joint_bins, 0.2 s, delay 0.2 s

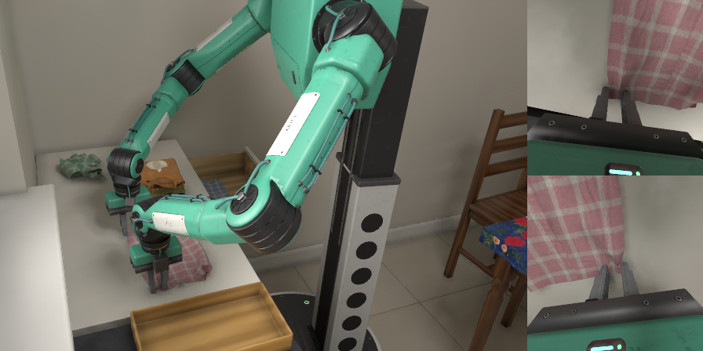R joints 47 16 -85 73 51 -72 -44, 537 -38 793, 0 0 -100, 96 27 0, 20. L joints 46 39 -90 92 53 -65 -14, 474 203 793, -1 -1 -100, -97 -26 1, 20. Torso joints 836. Base. Camera 491 1159 1633, -23 -84 -49, -97 22 7

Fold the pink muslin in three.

128 128 128 128 128 128 128 34 128 128 128 128 128 128 128 34 128 128 128 128
